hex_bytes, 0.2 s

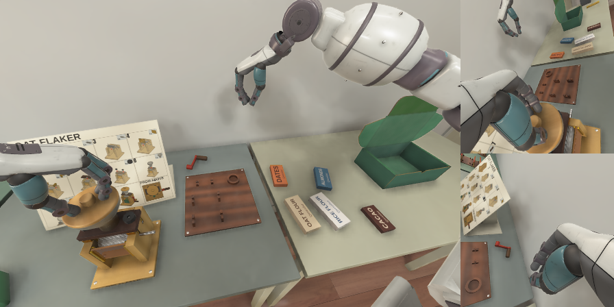R 65 253 568, 1 100 3, -87 0 49, 4, tips 21 46 153, 30 70 154, 6 71 155. L -299 310 207, 1 100 2, -64 2 -77, 33, tips 21 -30 153, 30 -83 154, 5 -84 155. Base. Head -30 41. Camera 567, 0 66 75, 100 0 0

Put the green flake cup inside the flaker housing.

800800800800800800F6C800800800800800800800800800800800800800800800B85800800800800800800800800800800800800800800
